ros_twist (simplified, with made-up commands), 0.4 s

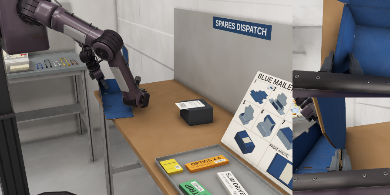R 486 -138 902, 21 95 -23, 97 -23 -3, 4. L 469 115 894, 46 3 -89, -24 -96 -15, 34. Base. Camera -238 -1513 1447, 48 81 -34, 85 -52 -3

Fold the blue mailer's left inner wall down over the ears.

right_twist: {linear: {x: 0.000, y: 0.001, z: 0.000}, angular: {x: 0.00, y: 0.00, z: 0.00}}
right_gripper: {position: 0.000}
left_twist: {linear: {x: -0.001, y: -0.006, z: -0.002}, angular: {x: -0.45, y: 0.10, z: 0.02}}
left_gripper: {position: 0.020}
cmd_vel: {linear: {x: 0.000, y: 0.000}, angular: {z: 0.000}}
